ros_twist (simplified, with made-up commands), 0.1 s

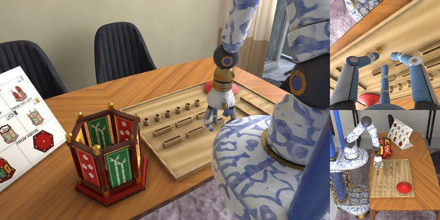R 345 -22 823, 1 0 -100, 87 50 1, 31, tips 0 -24 147, 20 12 147, -21 12 146. Base. Camera -162 483 1366, 71 -42 -57, -52 -86 -1

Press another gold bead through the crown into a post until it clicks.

twist: {linear: {x: -0.011, y: -0.048, z: -0.059}, angular: {x: 0.00, y: 0.00, z: 0.00}}
gripper: {position: 0.031}
thumb: {thumb_x: 0.000, thumb_y: 0.000, thumb_z: 0.000}
index: {index_x: 0.000, index_y: 0.000, index_z: 0.000}
middle: {middle_x: 0.000, middle_y: 0.000, middle_z: 0.000}
cmd_vel: {linear: {x: 0.000, y: 0.000}, angular: {z: 0.00}}
